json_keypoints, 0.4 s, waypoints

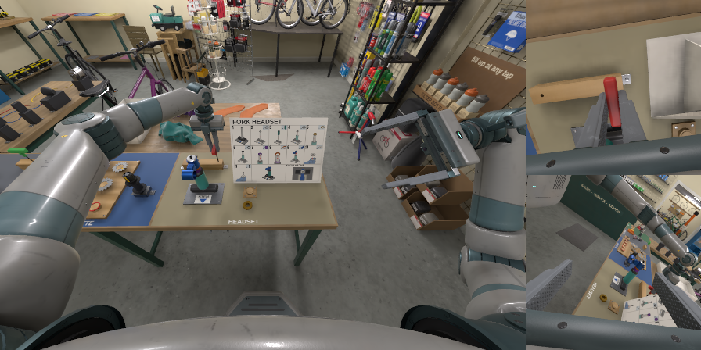R 432 -274 390, -9 96 -27, 89 19 40, 128. L 756 225 126, 0 0 -100, 1 -100 0, 17. Base. Head 0 50. Camera 133 -1 681, 64 0 -77, 0 -100 0
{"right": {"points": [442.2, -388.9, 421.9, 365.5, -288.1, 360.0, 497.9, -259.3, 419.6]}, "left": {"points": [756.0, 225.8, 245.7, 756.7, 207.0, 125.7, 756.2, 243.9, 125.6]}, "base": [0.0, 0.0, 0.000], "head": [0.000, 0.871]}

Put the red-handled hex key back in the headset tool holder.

{"right": {"points": [442.2, -388.5, 422.0, 365.4, -287.8, 360.0, 497.8, -259.0, 419.7]}, "left": {"points": [755.8, 226.2, 234.2, 756.1, 215.7, 114.2, 756.0, 235.7, 114.1]}, "base": [0.2, 0.4, -0.001]}
